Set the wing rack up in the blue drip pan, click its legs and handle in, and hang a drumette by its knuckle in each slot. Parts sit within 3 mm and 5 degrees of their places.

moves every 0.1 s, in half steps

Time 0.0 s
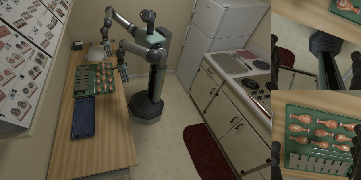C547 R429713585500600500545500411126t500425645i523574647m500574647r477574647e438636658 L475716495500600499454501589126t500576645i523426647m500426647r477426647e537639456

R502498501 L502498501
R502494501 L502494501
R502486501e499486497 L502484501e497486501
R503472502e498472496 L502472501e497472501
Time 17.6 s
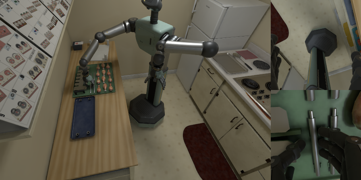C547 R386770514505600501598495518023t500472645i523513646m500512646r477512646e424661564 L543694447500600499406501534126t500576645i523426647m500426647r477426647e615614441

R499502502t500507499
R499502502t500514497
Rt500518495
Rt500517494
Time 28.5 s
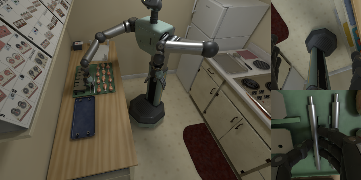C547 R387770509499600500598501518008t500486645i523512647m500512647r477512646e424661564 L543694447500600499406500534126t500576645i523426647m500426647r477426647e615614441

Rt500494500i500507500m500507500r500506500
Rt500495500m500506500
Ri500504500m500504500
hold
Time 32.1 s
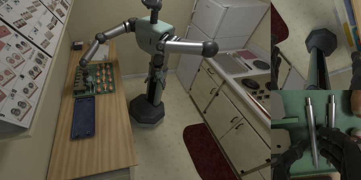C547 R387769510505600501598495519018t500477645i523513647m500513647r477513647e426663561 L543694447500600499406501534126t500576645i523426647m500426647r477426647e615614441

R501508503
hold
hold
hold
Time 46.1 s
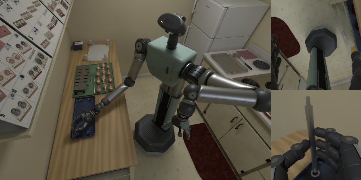C547 R392750380436501423423498563007t500481644i523506646m500505645r477505645e493727485 L565694350500600499406500533126t500576645i523426647m500426647r477426647e637614345

R500498504
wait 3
R501500503
R502504501
R503506499500498500500
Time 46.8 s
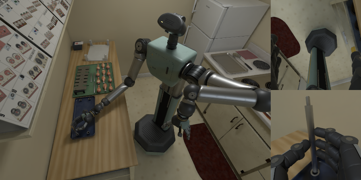C547 R392751380437501423423498563007t500481644i523506646m500505645r477505645e493726485 L565694350500600499406501533126t500576645i523426647m500426647r477426647e637614345

R502508501
R499508502
R501506503
hold
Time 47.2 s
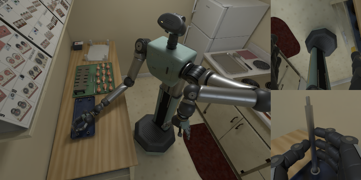C547 R392753380437501422422498563007t500481644i523506645m500505645r477505645e492726485 L565694350500600499406501533126t500576645i523426647m500426647r477426647e637614345

hold
hold
R501508503
R501516503
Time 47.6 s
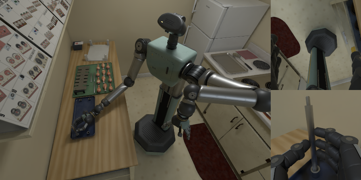C547 R392754380437502422422498563007t500481644i523506645m500505645r477505645e492726485 L565694350500600499406500533126t500576645i523426647m500426647r477426647e637614345

R499520502
R499516502
R501512503
R501510503
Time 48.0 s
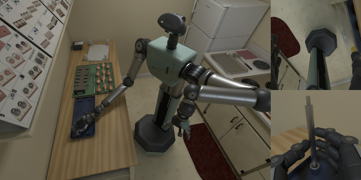C547 R392757380437501422422498563006t500481644i523506645m500505645r477505645e491725484 L565694350500600499406500533126t500576645i523426647m500426647r477426647e637614345

hold
hold
hold
R501502503
R501498503t500508498i500497500r500497499
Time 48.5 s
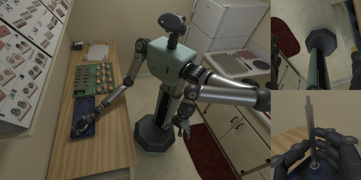C547 R392757380437501422422498563006t500481644i523506645m500505645r477505645e490725483 L565694350500600499406500533126t500576645i523426647m500426647r477426647e637614344

R501496503
R501492503
Rt500509497i500496498r500495498
hold
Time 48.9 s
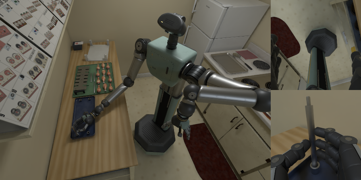C547 R392757380437502422422498563006t500482644i523506646m500505646r477505646e491726484 L565694350500600499406501533126t500576645i523426647m500426647r477426647e637614345

hold
Rt500494500i500503500m500504501r500504501
Rm500503500r500503500
hold
Ri500503500m500504500r500504500
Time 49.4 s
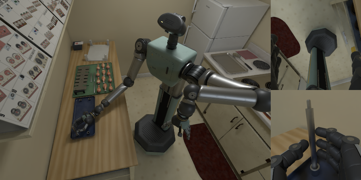C547 R392756380437501422422498563013t500477644i523508646m500508646r477508646e491725484 L565694350500600499406500533126t500576645i523426647m500426647r477426647e637614345

R501500503t500499500i500504500m500505501r500505501
Rt500501500
Rt500501501i500503501
hold
hold
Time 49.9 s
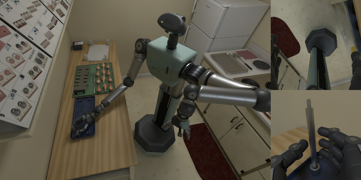C547 R392756380437501422422498563018t500477645i523513647m500513646r477512647e491725484 L565694350500600499406501533126t500576645i523426647m500426647r477426647e637614345

hold
hold
R512498516
R522496531502500501500
R524494551513500510500
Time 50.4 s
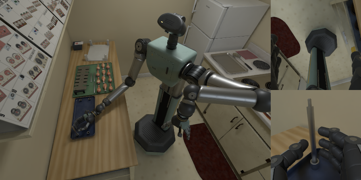C547 R395756383437502422422496563018t500477645i523513647m500513647r477512647e494727487 L565694349500600499406501533126t500576645i523426647m500426647r477426647e637614345

R520488565525498521500
R513490574540496530500
R505492572548494537500e488500590
R500494572552490539500
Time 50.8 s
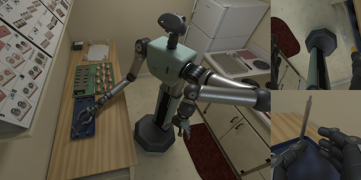C547 R397755399438512422426459553018t500477645i523513647m500513647r477512647e497730505 L565694350500600499406500533126t500576645i523426647m500426647r477426647e637614345

R500496572553488540500
R502496573553486537500
R502496573553484537500
R501494570551482536500
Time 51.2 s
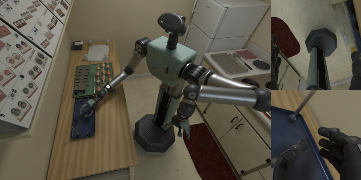C547 R397755415441526423438424522018t500477645i523513647m500513647r477512647e491725525 L565694350500600499406501533126t500576645i523426647m500426647r477426647e637614344

R501496570551480536500
R503496571551476536500
R501496570550472533500
R501496567549470531500
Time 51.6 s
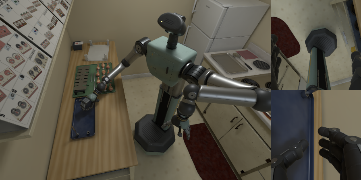C547 R397755430447540426460411480018t500477645i523513647m500513647r477512647e483715542 L565694350500600499406501533126t500576645i523426647m500426647r477426647e637614344

R501496570551468532500e448422567
R504498569549466531500e449416561
R502498568547464527500
R502498568545462526500
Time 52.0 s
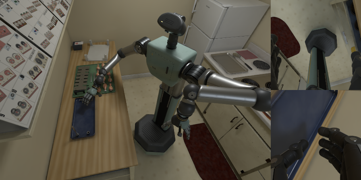C547 R397755446455556431490420441018t500477645i523513647m500513647r477512647e473697556 L565694350500600499406501533126t500576645i523426647m500426647r477426647e637614344

R501496570547458527500
R502498565544458523500
R501498567545456521500
R501498570544452520500
